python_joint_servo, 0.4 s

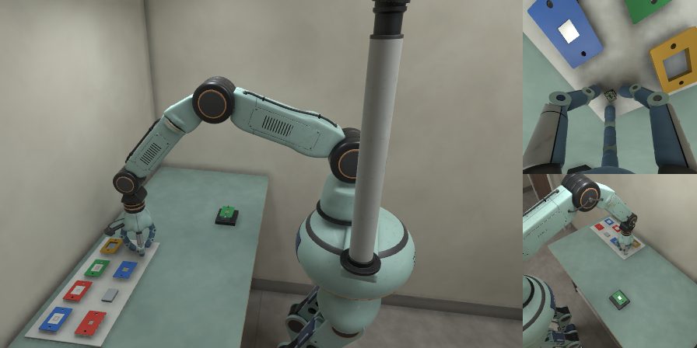R joints -14 60 75 -2 40 63, 570 150 21, -1 0 -100, 67 -74 -1, 32, tips 0 -24 147, 21 12 146, -20 12 146. Torso joints 307. Base. Camera -17 833 739, 25 -85 -46, -95 -31 5
arm.servo_j([-0.247, 1.048, 1.316, -0.031, 0.691, 1.108])
arm.gripper.move(0.032)
arm.move_thumb(0.000, -0.024, 0.147)
arm.move_index(0.021, 0.012, 0.146)
arm.move_middle(-0.020, 0.012, 0.146)
torso.move(0.307)
base.move(0.000, 0.000, 0.000)

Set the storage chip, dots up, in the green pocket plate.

arm.servo_j([-0.248, 1.030, 1.325, -0.031, 0.700, 1.109])
arm.gripper.move(0.016)
arm.move_thumb(0.000, -0.015, 0.147)
arm.move_index(0.014, 0.008, 0.147)
arm.move_middle(-0.014, 0.008, 0.147)
